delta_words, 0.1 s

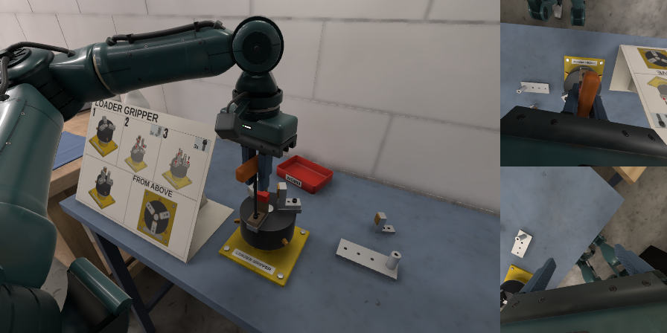R 328 251 77, 1 100 0, 31 0 -95, 110. L 12 247 334, 1 100 -1, -78 1 62, 18. Base. Head 33 33. Camera 468, 0 55 84, 100 0 0

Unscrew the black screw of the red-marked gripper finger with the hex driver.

R right 0 L left 1 down 2 away 1 ccw 31 close 17 B500500500
